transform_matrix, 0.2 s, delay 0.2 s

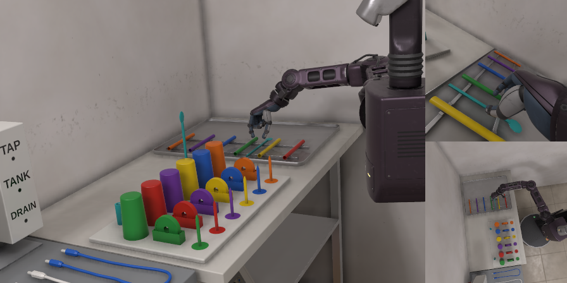R 394 -562 51, 13 27 -96, 95 -30 5, 13, tips 13 21 104, 13 58 105, 6 36 62, -8 34 55, -18 33 50. Base. Camera 245 1124 555, 17 -94 -29, -99 -15 -9
matrix: 0.276 0.952 0.132 0.394 0.916 -0.302 0.265 -0.562 0.292 0.047 -0.955 0.051; gripper: 0.013; thumb: 0.013 0.021 0.104; index: 0.013 0.058 0.105; middle: 0.006 0.036 0.062; ring: -0.008 0.034 0.055; little: -0.018 0.033 0.050
base: 0.000 0.000 0.000

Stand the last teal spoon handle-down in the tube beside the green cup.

matrix: 0.315 0.942 0.118 0.387 0.885 -0.337 0.322 -0.570 0.343 0.003 -0.939 0.042; index: 0.012 0.058 0.106; middle: 0.006 0.037 0.062; little: -0.018 0.033 0.049
